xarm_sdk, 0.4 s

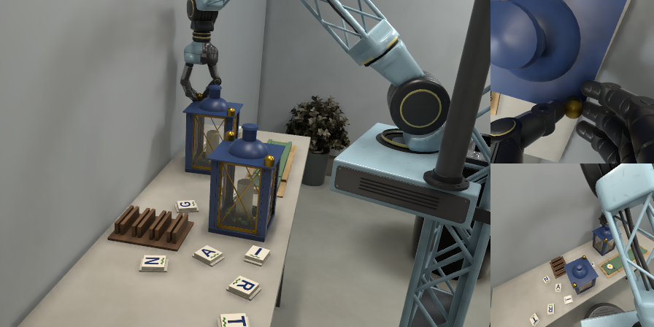R 783 -126 234, 0 0 -100, 81 59 0, 17, tips 0 -20 175, 30 19 177, 0 20 178, -30 17 177. Camera -131 1209 651, 44 -81 -38, -87 -50 7
arm.set_servo_cartesian([782.8, -126.5, 233.8, -179.9, 0.0, 126.0])
arm.set_gripper_position(93)
arm.move_thumb(0.0, -20.0, 174.9)
arm.move_index(30.3, 18.9, 177.2)
arm.move_middle(0.0, 19.9, 178.3)
arm.move_ring(-30.3, 16.7, 177.4)

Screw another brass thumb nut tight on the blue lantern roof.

arm.set_servo_cartesian([782.6, -126.4, 233.3, -179.9, 0.0, 126.0])
arm.set_gripper_position(1)
arm.move_thumb(0.0, -7.6, 170.5)
arm.move_index(30.3, 14.3, 175.8)
arm.move_middle(0.0, 10.7, 176.1)
arm.move_ring(-30.3, 11.2, 175.9)
